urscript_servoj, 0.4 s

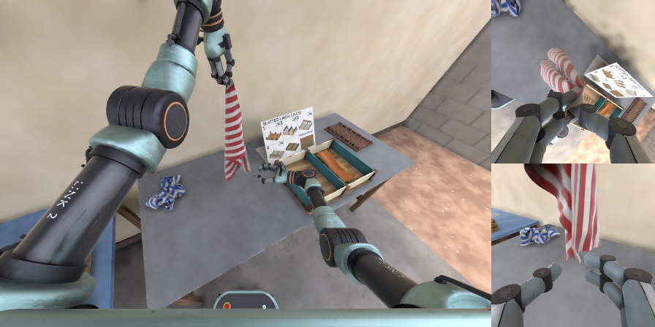R joints 30 4 46 81 -65 -8, 650 -71 206, 40 87 -29, 91 -42 0, 27, tips 0 -22 145, 12 21 147, -12 22 147. L joints 94 -14 33 6 -112 167, 694 59 634, 22 -14 -96, 84 -48 26, 0, tips 0 3 144, 12 -3 147, -12 3 145. Torso joints 872. Base. Head 0 48. Camera 132 -1 852, 67 0 -74, 0 -100 0
servoj([0.5212, 0.0656, 0.8093, 1.4122, -1.1387, -0.1372]) # right
rq_move(201) # right
set_thumb([0.000, -0.022, 0.145]) # right
set_index([0.012, 0.021, 0.147]) # right
set_middle([-0.012, 0.022, 0.147]) # right
servoj([1.6434, -0.2423, 0.5797, 0.1108, -1.9628, 2.9167]) # left
rq_move(255) # left
set_thumb([0.000, 0.003, 0.144]) # left
set_index([0.012, -0.003, 0.147]) # left
set_middle([-0.012, 0.003, 0.145]) # left
set_torso([0.872])
set_base([0.000, 0.000, 0.0000])
set_head([-0.0007, 0.8380])

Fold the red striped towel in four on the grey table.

servoj([0.5394, 0.0030, 0.8417, 1.2315, -1.0692, -0.0107]) # right
set_thumb([0.000, -0.022, 0.146]) # right
set_middle([-0.012, 0.022, 0.146]) # right
servoj([1.6434, -0.2427, 0.5802, 0.1098, -1.9624, 2.9199]) # left
set_thumb([0.000, -0.023, 0.127]) # left
set_index([0.012, 0.021, 0.133]) # left
set_middle([-0.012, 0.021, 0.133]) # left
